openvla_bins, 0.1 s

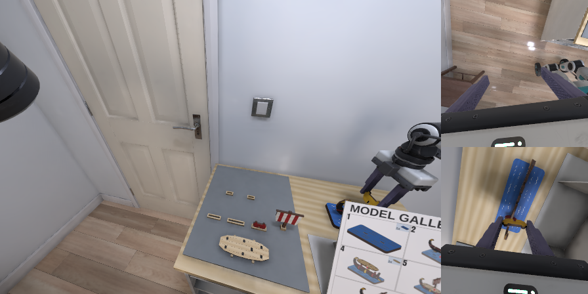R 538 182 519, -1 83 56, -5 56 -83, 57. L -527 120 221, 0 82 57, 99 -6 9, 128. Base. Camera 593, 0 -82 -57

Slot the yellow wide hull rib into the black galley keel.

135 136 133 128 136 133 90 128 128 128 128 128 128 255 128 128 128
